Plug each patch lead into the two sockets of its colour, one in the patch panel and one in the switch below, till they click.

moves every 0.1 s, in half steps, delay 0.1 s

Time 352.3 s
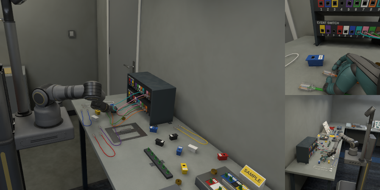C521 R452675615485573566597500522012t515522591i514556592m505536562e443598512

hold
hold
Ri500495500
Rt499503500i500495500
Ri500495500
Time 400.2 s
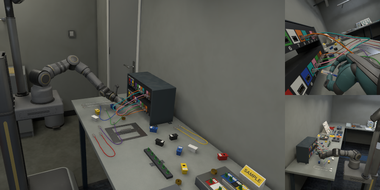C521 R486657609592538510512496401003t516527591i518547592m506538553e378597647

R480500530 B502486500
R480498525 B502487500
R483500522 B502489500
R483500522 B502490500
R485500521 B502491500
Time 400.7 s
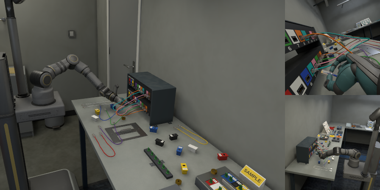C521 R486657609592538510512496401003t516527591i518547592m506538553e379594643

R489500516 B501492500
R491500513 B501494500
R492498509 B501495500
R495498507
B500498500
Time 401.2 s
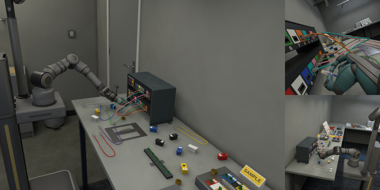C521 R486657610592538510512496401003t516527591i518547592m506538553e379593641

hold
hold
R500500500
hold
hold
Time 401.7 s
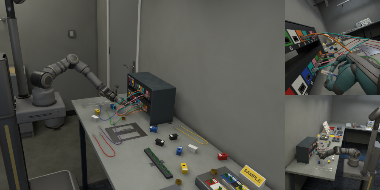C521 R486657610592538510512496401003t516527591i518547592m506538553e379593641

hold
R514500507503500502500
R530500516508500503500
R540502523509498504500e525502485
R540502523509498504500e521510490
R531502519506498502500
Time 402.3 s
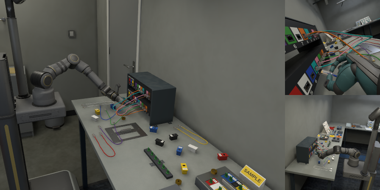C521 R490657612591539511512500401003t516527591i518547592m506538553e382593639

R521500512
R513500506t499509496i499492496
R506500502501500503500
R503500499499498512500
R501498498496496524500e511468481
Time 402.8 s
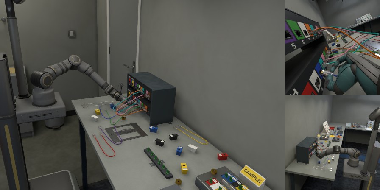C521 R494657615591540512513502401003t515527591i516547592m506538553e384594639

R501496498493496539500e519448465
R501492498490498549500e528438449
R501488498490498554500e534440441
R500488500491498555500e532452442
R502488501494496544500e522468457
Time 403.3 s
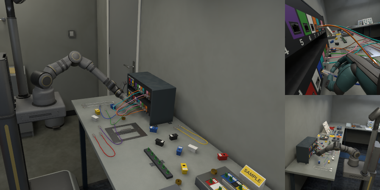C521 R493657614576564511513501401003t515528591i516547593m506538553e389583629

R502490501495494533500e514482473
R503490502495488521500e506488485
R503490502496480517500e498488492
R506492499497468508500e488484499
R506496495500458500500
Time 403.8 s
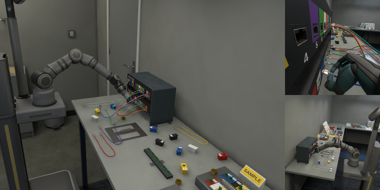C521 R493656615561578513521500402002t515528591i516547593m506538553e390580625

R506498495501456496500
R505500493503462495500
R503500495502474497500
R505500496
R506500499501500498500t501510495i502490494
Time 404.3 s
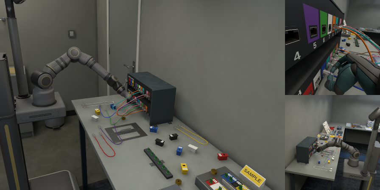C521 R494655614557577528544500410002t515528591i515547593m506538553e388578626

R507502500500508500500t501511494i502489493
R507500500500510500500t501513493i503487492
Rt502515492i503486491
R509496501t502516491i503485489
Rt502518490i504483488
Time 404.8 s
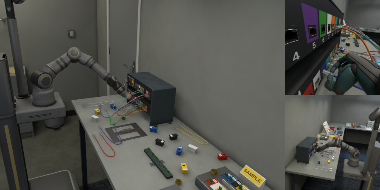C521 R494655614558577526541500409002t515528591i515547593m506538553e389578626

hold
hold
R507502500492504497500
R507502500484506491500t502515492i503486490
R507502500480508491500t502513493i503488492
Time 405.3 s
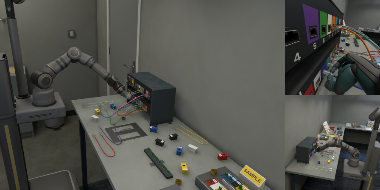C521 R494655614559577524540498408002t514527591i515546593m506538553e388580628

R507500500480508491500t501511495i502490494
R509498501486506493500t501509496i502491495
Rt501508497
Ri501492495
Rt501507497
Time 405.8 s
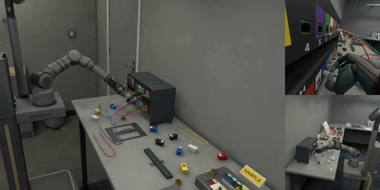C521 R495655614564576514535487407002t514528591i517547593m506538553e387585632

Ri500493496
hold
Rt502506498
Ri501494496
Rm500499501
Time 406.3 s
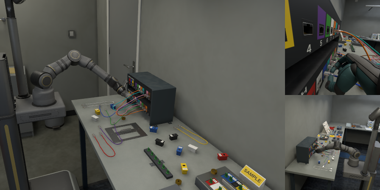C521 R495655614564575514536486408003t513527591i515547593m506538553e387585632

hold
Rt502511496i502490494m500499502
Rt503516492i504485490
R506502502t503518490i504483488m499500500
R509502501m500501499
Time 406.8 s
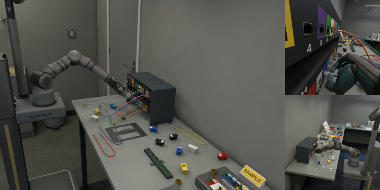C521 R495655614564575514536486408002t514527591i515547593m506537554e387585632

R511504502
R514504505
R515504506
R517506507
hold
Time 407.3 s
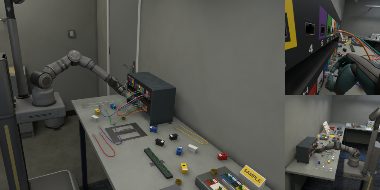C521 R496655615564575513535486407002t513528591i515547593m506538553e388585632

R512506503
hold
hold
R504504498
R498504496
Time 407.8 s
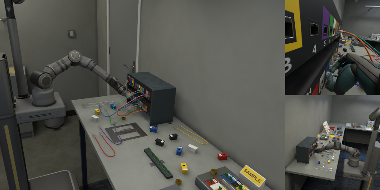C521 R496655615564575513535486407002t513528591i515547593m506538553e388585632

R496502495
hold
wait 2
R501502496
R502504497t502514493i503487492
Rt501505498i501495498
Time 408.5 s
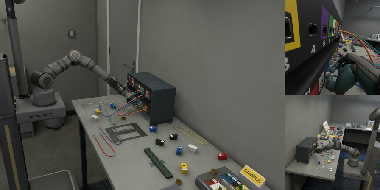C521 R496655615564575514536486408002t514527591i515546593m506538553e387585632

Rt500499500i500501500
Rt500498500i500502500
Rt500498500i500503500
Rt500497500i500503500
R502502497t500495500i499508500m500500501
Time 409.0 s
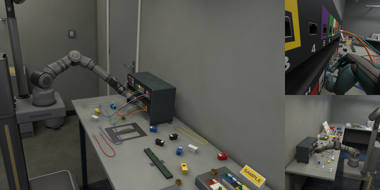C521 R496655615564575513536486408005t514525591i516547592m506538553e387585632

Rt500497499i498510499m500499504
Rt500500499i498510499m500498506
Rt500502500i498509500m500499506
Rm500500505
Rt501501500
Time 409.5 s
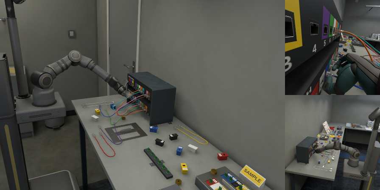C521 R496655615564575513536486408010t514523590i515555590m506536559e387585632

hold
Ri499502502
Rm500500501
hold
Ri499502502
R501504496499500497500i499501502
R499506494500498490500
R499506494501498488500i499501502
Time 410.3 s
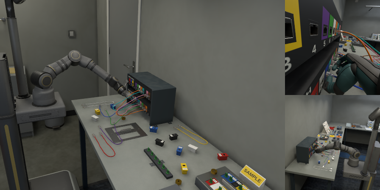C521 R496655615565575513536485408009t515524590i514555591m506537562e387586633

R499506497501498491500
hold
Rt500504500i501495500
hold
Ri501494499
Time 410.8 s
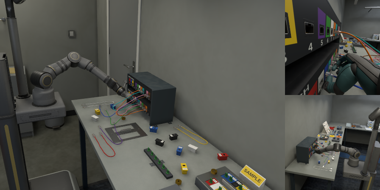C521 R496655615568572514536483408007t515526590i515554592m506537562e385588636

Rt500502500i500494499
Rt499497500i500495500
Ri500495500
Rt500497500i501494500
Ri501494499
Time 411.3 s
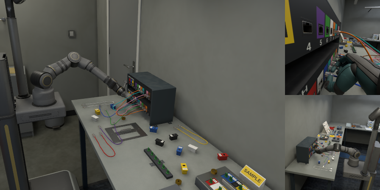C521 R496655614568572514536484408005t514525590i515548593m506537562e385588636

Rt501503499i501496497
Rt501510496i501492494m500500498
Rt501516493i502488491m500500497
Rt502516492i503486490
Rt502517492i504485490m500500497
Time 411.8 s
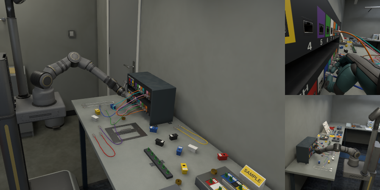C521 R496655615568572514536484408003t515526590i516546592m506537560e385588636

Ri503485490m500500497
hold
Rt501516491m500500497
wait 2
R504504501t502521487i505481485m500500498
R511504502t502522486i505480484m500500498
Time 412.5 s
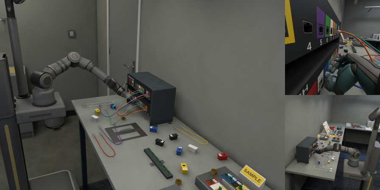C521 R496655615568572514536484408003t515526591i516546592m506537555e385588635

R514506505
R517508507m500501498
hold
R515510506
hold
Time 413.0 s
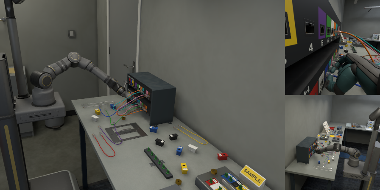C521 R496655615568572514536484408003t514527591i515546592m506538552e386589635

hold
hold
R506508502
R497506498
R495506497
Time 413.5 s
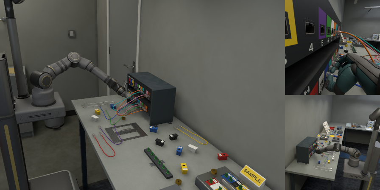C521 R496655615568572514536484408003t514527591i515546592m506538552e386588635

hold
hold
hold
hold
hold
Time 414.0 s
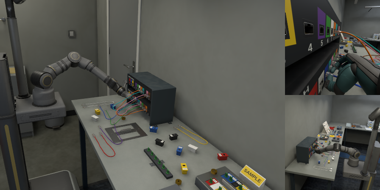C521 R496655615568572515537484408003t515527591i516546592m506538552e385588635

R499506497t503520487i505481485
R501506498t502516492i503485490
Rt500506497i501494497
Rt500499500i500501500
Rt500498500
Rt500498500i500502500
R501504498t500497500i500503500
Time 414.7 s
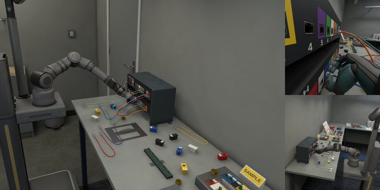C521 R496655615568572515536484408004t515526591i516547592m506538552e385588635

Rt500495500i499508500m500500502
Rt500498500i498510500m500499505
Rt500501500
Ri498507500m499500505
Ri498506501m499500505
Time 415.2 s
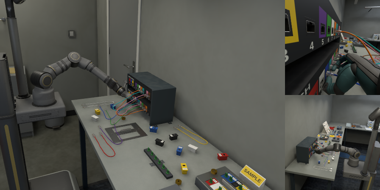C521 R496655615568572515537484408010t515523591i515554591m506537557e385588635

hold
Rm500500502
Rm500500502
hold
Ri499503502
Rm500500501
R497494493
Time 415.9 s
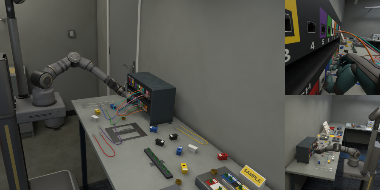C521 R496655616568572514536484408009t515524591i515556591m505537562e385588635

R488482492i499502502
R473462486t499498500i498505502
R449444482500500500500i499502500
R424424472t500498500i500499499
R402410459t500499500
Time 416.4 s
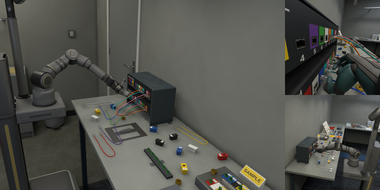C521 R489647613568572514536484408013t514523591i514559593m505537562e378581636

R389398450e389412489
R388390445
R390388444
R395388445
R407404451
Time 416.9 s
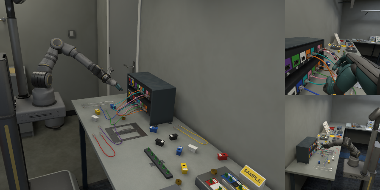C521 R467624603569571515537484408013t514522591i514558592m505537562e355562629

R428428460e417442426
R454456471
R477478484
hold
hold
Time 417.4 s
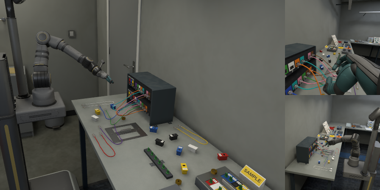C521 R457615598568572514536484408013t514522591i514558592m505537562e344554619

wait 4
R503500499
hold
hold
R503500499
R504500508500496500500
R510498528501484503500
R515498559501466506500
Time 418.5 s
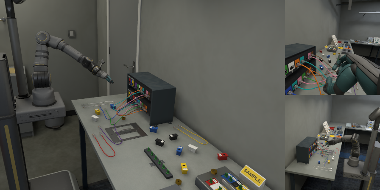C521 R458615599568572516538484409013t514522591i514558592m505537562e344554619

R518496597502444508500e507476451
R516492635500424510500e513470436
R504490670502402511500e519466419
R482484696503384509500e530466407
R453478713503368507500e542470396
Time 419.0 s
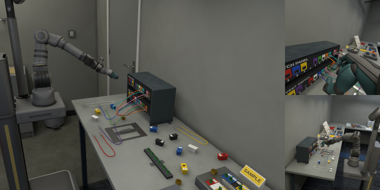C521 R459614627545576547580488441013t514522591i514557592m505537562e346548606

R419468716503354502500e557478389
R387460704504342498500e574490388
R358462672506334495500
R342476624505332493500
R335504571502334494500
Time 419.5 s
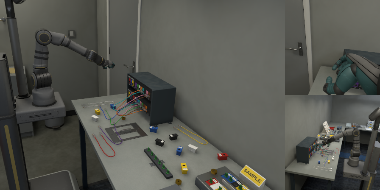C521 R434607667481575564590487542013t514522591i514557592m505537562e361546585

R343534521497342498500
R359562479493350500500e632564457
R380582449488362504500e627572478
R405592430485376504500e615576494
R428594421484392506500e598574509
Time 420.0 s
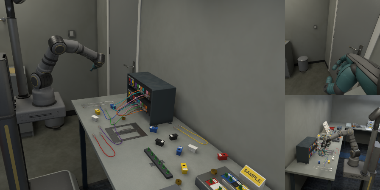C521 R405618664438577515511490599013t514522591i514557592m505537562e385558576

R448586423483408508500e581568517
R466572433484426506500e561556520
R479554449487446505500e545542519
R488534468491466503500e527526514
hold
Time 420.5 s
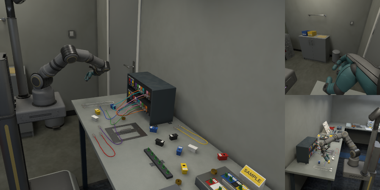C521 R398631650437574476463499593013t514522591i514557592m505537562e398568579

hold
hold
hold
R517532507
R533568515
R557612527
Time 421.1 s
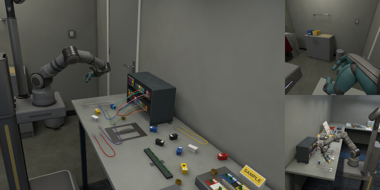C521 R398634650437573473460500592013t514522591i514557592m505537562e401572581

R567636534
R562628530
R547602523
R527560514
R513528506499500497500
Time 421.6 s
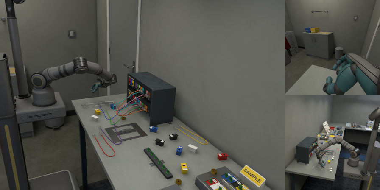C521 R410657655437573473460500592013t514522591i514557592m505537562e410590590

hold
hold
R501500498
hold
R494506488
R482516470500498500500
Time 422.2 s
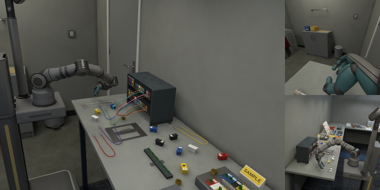C521 R411660656438573472460500592013t514522591i514557592m505537562e410590591

R469530450
R460540434500496500500
R457546429500496500500
R458548435500496500500
R463548448500496500500
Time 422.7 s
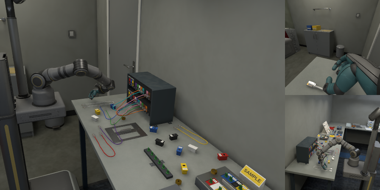C521 R405666646438573471458500591013t514522591i514557592m505537562e410589584

R472544466
R482538480
R490530490
R493520495
hold
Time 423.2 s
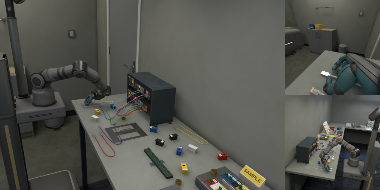C521 R399675639439573470457500590012t515522591i514557592m505537562e410591581

R498506499
hold
Rt500504500i500495500
hold
hold
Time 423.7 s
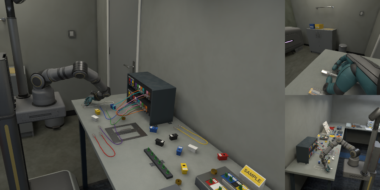C521 R399676639439573470457500590010t515523590i514555591m505537562e410591581

Rt500503500i501495500
hold
Ri501496500
Rt499502500i500496500
Rt499502500i500498500
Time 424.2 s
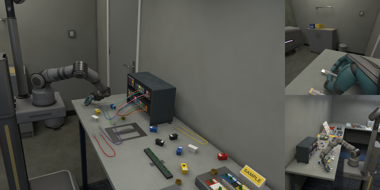C521 R399676639439573470457500590004t515527590i516550591m505537562e410591581

Rt499498500i499500500
Rt500505497i501494497m500500499
Rt501511494i502488493m500500497
Rt501516492i503485491
Rt501515492m500500497
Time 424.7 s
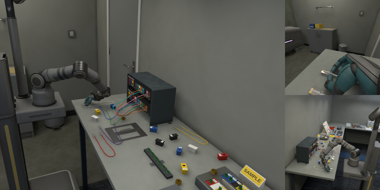C521 R399676639439573470457500590002t516528590i517548591m505537561e410591581

Rt501514493i501487492m500500497
Rt501516492i502485491
Rm500500497
hold
Rt502516491i503485490m500500498
